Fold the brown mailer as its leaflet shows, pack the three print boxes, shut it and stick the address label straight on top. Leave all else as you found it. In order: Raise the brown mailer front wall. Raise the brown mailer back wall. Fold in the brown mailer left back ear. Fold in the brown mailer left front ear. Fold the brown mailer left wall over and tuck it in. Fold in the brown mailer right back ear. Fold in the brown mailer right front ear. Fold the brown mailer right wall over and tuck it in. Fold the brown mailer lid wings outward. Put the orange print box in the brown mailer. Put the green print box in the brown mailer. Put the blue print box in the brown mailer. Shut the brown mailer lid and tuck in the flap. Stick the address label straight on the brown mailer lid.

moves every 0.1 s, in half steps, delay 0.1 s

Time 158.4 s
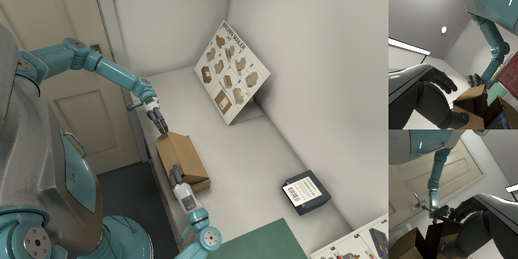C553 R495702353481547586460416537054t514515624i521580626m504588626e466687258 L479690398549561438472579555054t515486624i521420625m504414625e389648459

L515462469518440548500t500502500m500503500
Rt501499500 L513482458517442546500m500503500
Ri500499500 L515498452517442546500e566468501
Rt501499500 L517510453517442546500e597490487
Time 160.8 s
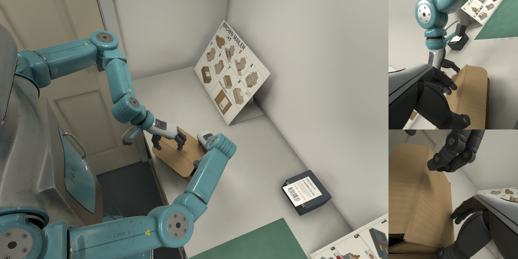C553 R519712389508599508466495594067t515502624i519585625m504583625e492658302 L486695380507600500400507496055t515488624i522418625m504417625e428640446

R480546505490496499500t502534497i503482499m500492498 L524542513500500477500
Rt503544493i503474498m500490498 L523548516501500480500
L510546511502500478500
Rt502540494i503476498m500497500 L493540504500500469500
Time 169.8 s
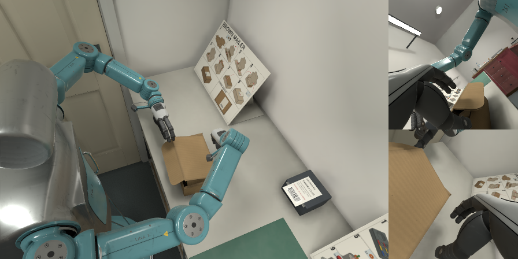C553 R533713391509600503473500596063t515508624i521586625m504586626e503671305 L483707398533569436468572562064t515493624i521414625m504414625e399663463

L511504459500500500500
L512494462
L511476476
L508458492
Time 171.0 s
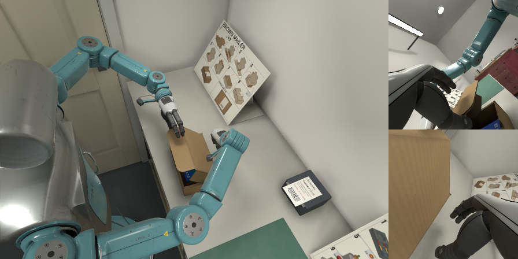C553 R533713391509600503473500596063t515508624i521586625m504586626e503671305 L492688392533570436468572562063t515492625i521414625m504414625e407656463

R499500502501500498500 L500484539524476519500
L516470510535468526500t500500499
Re501500498 L527460493538464527500e516384486
L527460493536464526500t500501500e527370470
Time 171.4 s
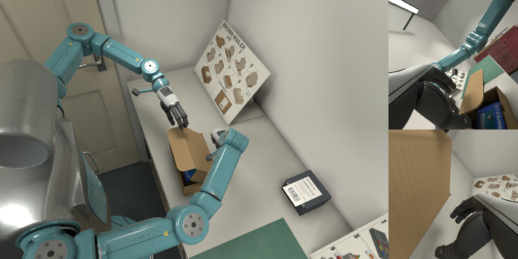C553 R533713391510599503473500596063t515508624i521586625m504586626e503671305 L493685399531585458446553566062t515491624i521414625m504414625e403644464

L517472498523476516500
L506486502509490506500
L499498502
R500500500
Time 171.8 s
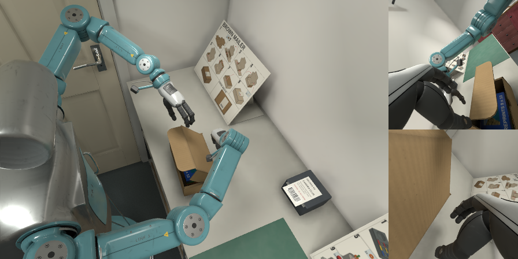C553 R533713391510599503473500596063t515508624i521586625m504586626e503671305 L496680399527593474432538563063t515492625i521414625m504414625e407625459

R501496496500502500500t500503500i500497500m500498500 Lt500499500i500503500m500502500
R504472478503516503500t500504500 Lt500498500i500502500m500501500
R506444456505532505500t500511500i500493500m501496499e523490428 L504502501t500489499i500508500m500504500
R505430441507540506500t500502500i500498500m500499499 L529510508506510502500t500497500i500502500m500502500
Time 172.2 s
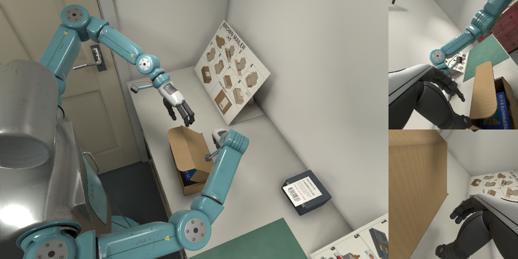C553 R533709388509600504481498598058t515511624i521583625m504584626e504671302 L496680399527593474432538563060t515491625i521416625m504416625e407625459

R501428440506544508500t500499500m500499500 L559518518511522505500t500492500i500506500m500504500
R486434451506548508500t500496500i500502500 L577526523514528508500t500503500i500498500m499500500
R466434464504552507500 L580528519515528506500
R442438476502554509500 L575532506515528504500m500499500
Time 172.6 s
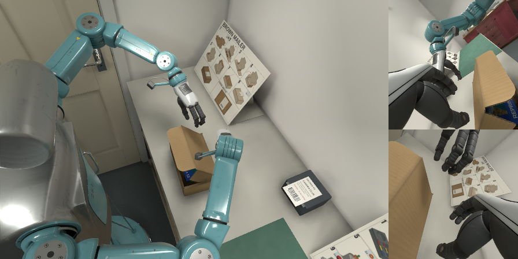C553 R532694377506600506515494599055t515512624i521582625m504582625e509668285 L508685403519596478442529576051t515486624i521420625m504418625e419630457

R427446485500554508500 L570538492517526505500
R420454489498552508500 L564544478520524503500t500501500
R422456491498552508500 L557546465520522501500
R433478497493548511500 L552546460518520501500
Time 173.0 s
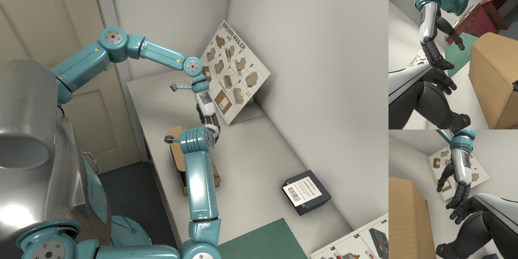C553 R517683373503600504551495586056t515511624i521582625m504582625e510664282 L522693401512598487458517589056t515488624i521418625m504418625e439636446

R445504504486544515500 L551550458518518503500
R454522508483540518500 L540568451516510502500
R461524508482534520500e493484550 L524586442515504500500
R476530506482520522500e496478530 L505584441513500499500
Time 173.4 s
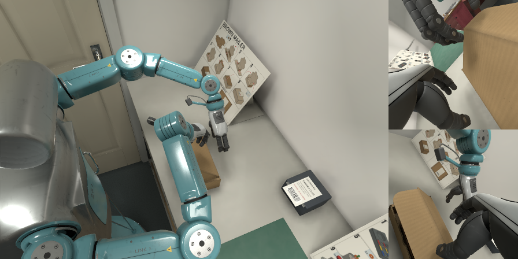C553 R505684373493600494575509565056t515511624i521582625m504582625e509661293 L531706391509600497468505594056t515489624i521418625m504418625e453643430

R491534504484508521500e498488516 L492570444508498500500
R494536500494502507500 L491544463504498499500
R490532497506500491500
R491526495516500479500
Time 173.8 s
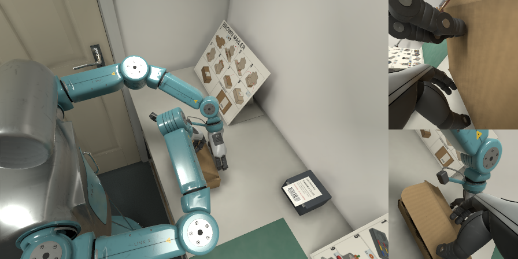C553 R502691373483598488578521559056t515511624i521582625m504582625e508659297 L531719382509600503467500594056t515489624i521418625m504418625e457648423

R497522497522500473500 L500498500
R503522497523500469500
R504522499523500469500
R510530501519500474500
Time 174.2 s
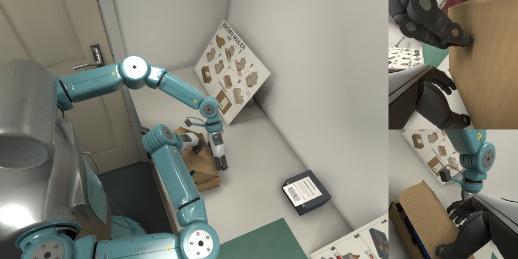C553 R502696373506600505580492560057t515510624i521582625m504582625e508665290 L531718382510599503467500594056t515489624i521418625m504418625e457648424

R518536503515500481500
R520540503512500485500t500503500
R516540502510500484500t499504500
R508528502507500489500t499505500
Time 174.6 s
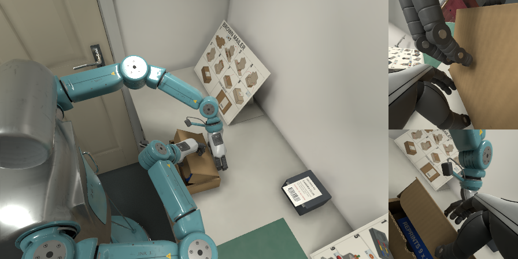C553 R505703374517597514578478559059t516508624i521582625m504582625e508670286 L531718382510599503467500594056t515489624i521418625m504418625e457648424

R504514501
R504504501501500498500t499506500
hold
Rt499507500
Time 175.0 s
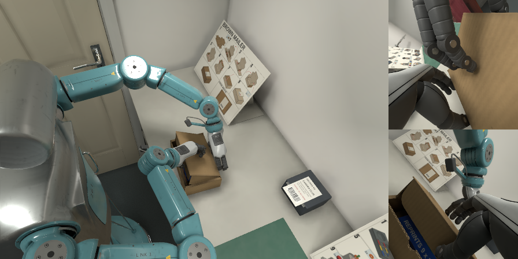C553 R506705374521596516577474558059t515509624i521582625m504582625e507673285 L531718382510599503467500594056t515489624i521418625m504418625e457648424

hold
Rt499507500
Rt499507500
Rt499507500
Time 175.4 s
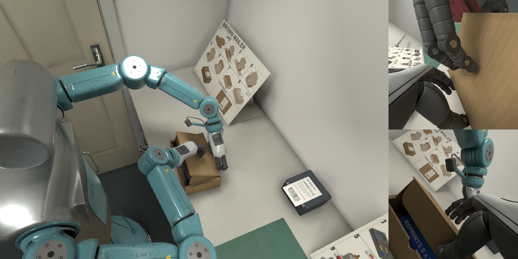C553 R506705374521596516577474558057t515510624i521582625m504582625e507673285 L531718382510599503467500594056t515489624i521418625m504418625e457648424

Rt499507500 Li501500500
hold
hold
hold
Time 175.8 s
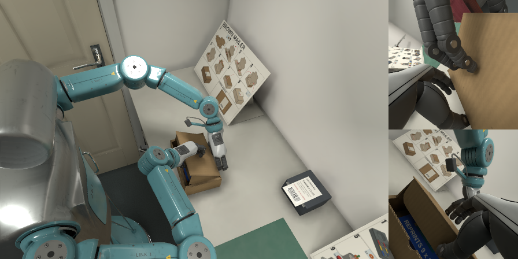C553 R506705374521596516577474558056t515511624i521582625m504582625e507673285 L531718382510599503467500594056t515489624i521418625m504418625e457648424

R497514497509500488500t500506500 Li501500501
R488526493516500479500
R482524491504500493500
R481516493491500512500 Li501501500
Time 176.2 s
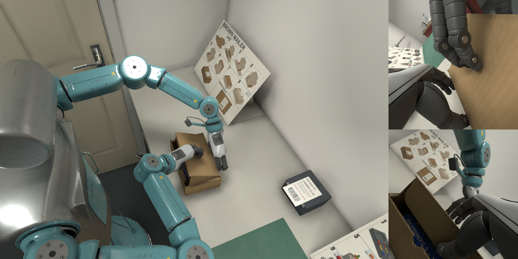C553 R504708373528593522574464556054t515514625i521584625m504582625e506676283 L531718382510599503467500594056t515489624i521417626m504418625e457648424

R485514496481500524500t500503500i500497500
R486514498481500526500
R490516499481500526500t499503500i500495501m501495500 Li501501499
R492518500481498526500t500504499i500497500m501498499
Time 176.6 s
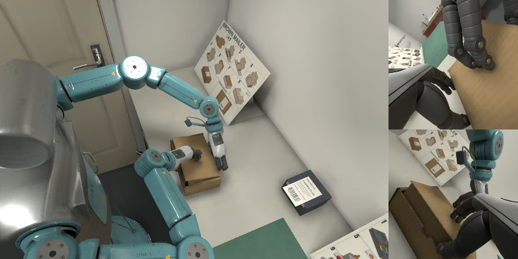C553 R500711372512599510579485559056t515515625i521585625m504586626e506676286 L531718382510600503467500594056t515489624i522418626m504418625e457648424

R494516500484498523500t500506499i500496500m501497499
R496516501487500517500t500504500i500497500m500498500
R496512499491500510500t500499500i500496500m500497500 Li499500500
Rt500492501i500498500m500497501
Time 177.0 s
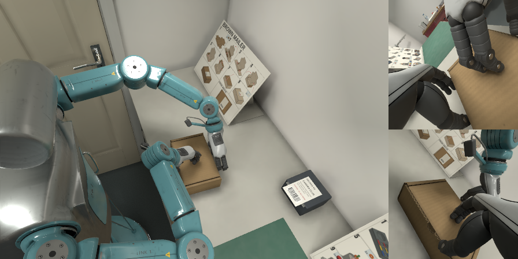C553 R500713372501600501580499560051t515519624i521584626m504585625e506675289 L531718382510599503467500594056t515489624i522418625m504418625e457648424

Rt500492500i500497500
Rt500495500
R501500498t500500499i500497500m500496500 L501494504t500497500i500503500m500503500
R507470489t500503500i500499500m500499500 L502464517t500491500i500508500m500508500
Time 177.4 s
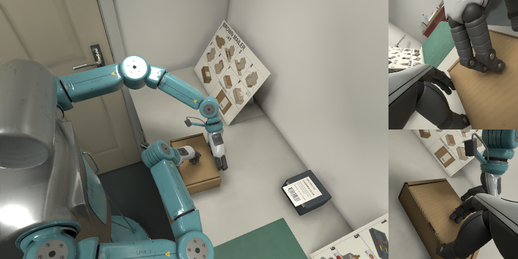C553 R499713372501600501580499560056t515512624i521582626m504584625e506675289 L531718382510600503467500594056t515489624i521418625m504418625e457648424

R518436478t500509499i500496499m500497499 L501434533t500488500i500512500m500512500
R532428459504500499500t500501500i500499500m500498500 L491430558t500489500i500512500m500512500
R545446442510498494500t500498500i500501500e511470418 L477446577t500501500i500501500m500501500
R565470441520498489500 L466456582499498502500t500492498i500504499m500502499
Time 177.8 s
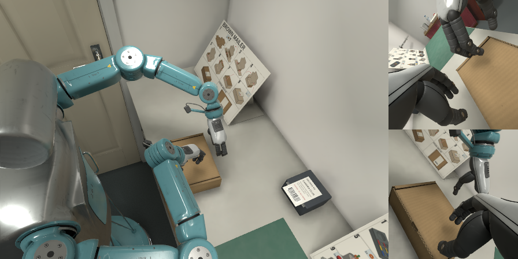C553 R506701364502600504579496561050t515515624i521580625m504581625e508669279 L529705393510599503467500594032t515477624i521430625m504430625e452640431

R581488451529498485500i500501500 L454462571499494504500t500499500i500502500m500503500
R590498458534498482500 L433478534500484508500t500497500
R593500461534498480500 L420496497499476512500t500498501i500502501
R593502463536498481500 L442502486497482510500t501491498i500505499m500502499
